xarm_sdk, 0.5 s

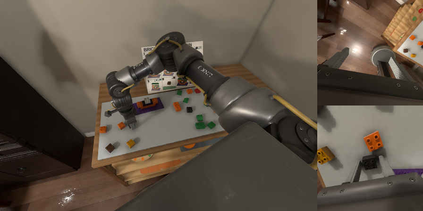R 508 -85 25, 0 -1 -100, 100 1 0, 48. L 495 405 375, 0 0 -100, 0 -100 0, 110. Base. Head -30 50. Camera 117 -38 618, 56 -32 -77, -50 -87 0
right.set_servo_cartesian([508.4, -84.9, 25.2, 179.8, 0.4, 90.8])
right.set_gripper_position(369)
left.set_servo_cartesian([494.9, 405.1, 375.3, 180.0, 0.0, 0.1])
left.set_gripper_position(850)
base.move(0.0, 0.0, 0.0)
head.move(-30.0, 50.0)

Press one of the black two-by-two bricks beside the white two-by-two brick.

right.set_servo_cartesian([508.2, -85.5, 25.0, 179.8, 0.4, 90.8])
right.set_gripper_position(0)
